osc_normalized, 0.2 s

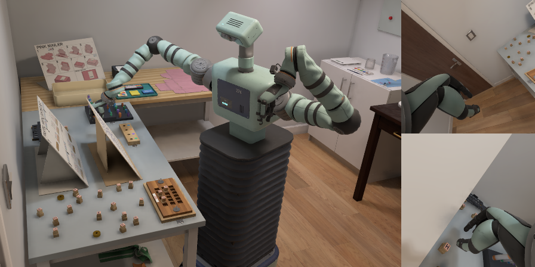R 411 -616 100, 0 0 -100, 72 -70 0, 10, tips 12 23 104, 13 55 106, 6 37 62. L 399 400 472, 0 0 -100, -100 0 0, 10, tips 13 -23 105, 13 -56 106, 6 -36 62. Base. Camera 1321 1081 970, -62 -65 -44, -74 67 5

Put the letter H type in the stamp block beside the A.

[-0.040, 0.017, -0.111, 0.000, 0.000, 0.000, 0.74, 0.000, 0.000, 0.000, 0.000, 0.000, 0.000, 0.000, 0.000, 0.000, 0.000, 0.000, 0.000, 0.000, 0.000, 0.000, 0.74, 0.000, 0.000, 0.000, 0.000, 0.000, 0.000, 0.000, 0.000, 0.000, 0.000, 0.000, 0.000]
